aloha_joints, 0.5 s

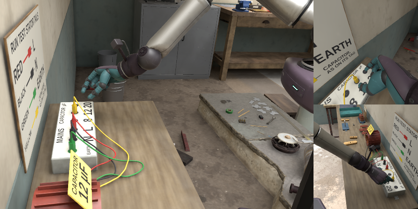R joints 18 67 28 81 32 -28 8, 774 22 113, 54 46 -71, 65 -76 0, 26, tips 15 19 124, 15 75 126, 6 43 70, -10 40 62, -22 40 56. Torso joints 758. Camera 492 869 509, 6 -90 -44, -99 -10 7
[0.310, 1.175, 0.495, 1.412, 0.564, -0.491, 0.137, 0.27, 0.015, 0.019, 0.124, 0.015, 0.075, 0.126, 0.006, 0.043, 0.070, -0.010, 0.040, 0.062, -0.022, 0.040, 0.056, 0.758]

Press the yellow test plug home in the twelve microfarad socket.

[0.603, 0.998, 0.637, 1.644, 0.283, -0.341, 0.194, 0.39, 0.015, 0.011, 0.124, 0.015, 0.083, 0.126, 0.006, 0.043, 0.074, -0.010, 0.040, 0.065, -0.021, 0.039, 0.059, 0.758]
